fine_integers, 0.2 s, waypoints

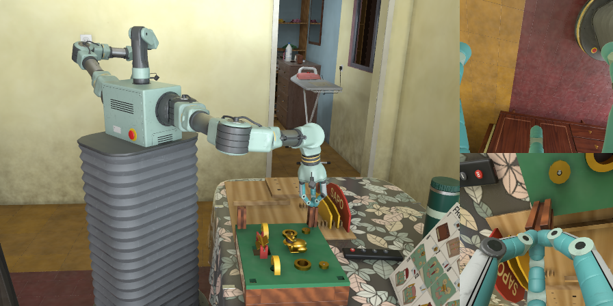R 229 -652 166, 17 -5 -98, -5 100 -6, 0, tips 0 -4 146, 5 4 145, -6 4 146. L 361 502 338, 0 0 -100, 0 -100 0, 142, tips 0 82 147, 71 -41 147, -71 -41 147. Base. Camera -886 -1298 737, 70 65 -30, 68 -73 1
22909,-65224,16550,-776,29699,-820,0,0,-426,14617,499,423,14545,-563,404,14620,36090,50194,33833,31406,31,-16,14210,0,8201,14657,7110,-4104,14652,-7111,-4102,14653,0,0,0

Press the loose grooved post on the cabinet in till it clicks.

23028,-65075,16874,-796,29690,-748,3275,0,1863,13051,-2162,-1288,12214,2201,-1282,12200,36077,50205,33818,31400,28,-31,14210,0,8202,14656,7110,-4104,14652,-7111,-4102,14652,0,5,-3
